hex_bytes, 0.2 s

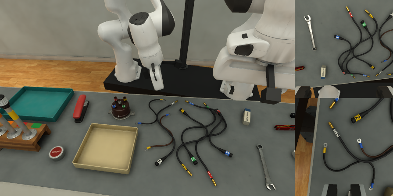R 38 453 601, 26 97 1, 5 0 -100, 16. L 252 288 330, 0 100 0, -96 0 28, 80. Camera 1440, -2 67 74, 100 3 0

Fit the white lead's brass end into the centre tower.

88E7E39D08DC85B510CD2800800800800800800000
